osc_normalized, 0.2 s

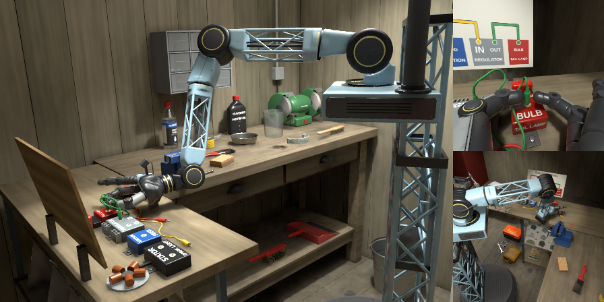R 788 433 61, 68 73 -11, 73 -69 -2, 15, tips 0 -20 158, 30 121 160, 0 18 160, -30 123 159. Base. Camera 33 1384 510, 34 -91 -25, -94 -34 -4

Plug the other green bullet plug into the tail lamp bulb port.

[0.010, 0.022, -0.004, -0.074, 0.073, 0.000, 0.77, 0.000, -0.007, -0.001, 0.000, 0.000, 0.000, 0.000, 0.000, 0.000, 0.000, 0.000, 0.000, 0.000, 0.000, 0.000]
